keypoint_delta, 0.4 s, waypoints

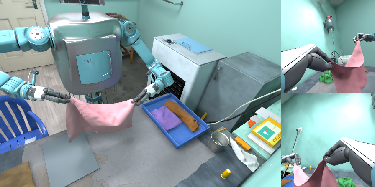R -258 453 485, 90 39 17, 38 -56 -74, 0, tips 13 44 124, 21 50 125, 3 47 125. L 22 524 564, -71 61 -35, 9 58 81, 0, tips 16 -42 125, 23 -51 126, 3 -43 123. Base. Camera 814, 6 64 77, 100 -9 0

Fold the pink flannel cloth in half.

R480509517493511501495509505t504523490i498483492m502491496 L483497523514508487513507488t502475489i495518492m501504498 B500500500
